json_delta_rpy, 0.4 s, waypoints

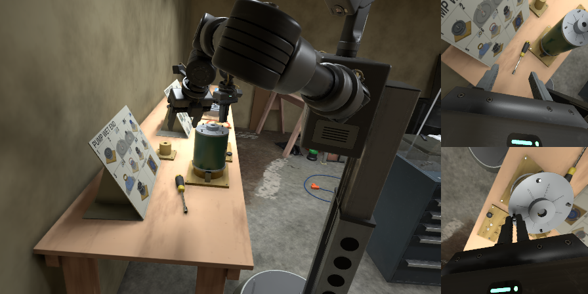R 451 -87 237, 0 -1 -100, 46 89 -1, 10. L 476 284 318, 35 -35 -87, -71 -71 0, 65. Base. Camera 179 981 575, 23 -89 -39, -95 -29 10

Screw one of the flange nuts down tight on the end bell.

{"right": {"position": {"x": 0.6, "y": -0.1, "z": -9.1}, "rotation": {"roll": 0.5, "pitch": 0.1, "yaw": 0.0}, "grip": 0.06}, "left": {"position": {"x": 0.0, "y": -0.1, "z": 0.0}}, "base": {"forward": 0.1, "left": 0.0, "turn_left": 0.0}}
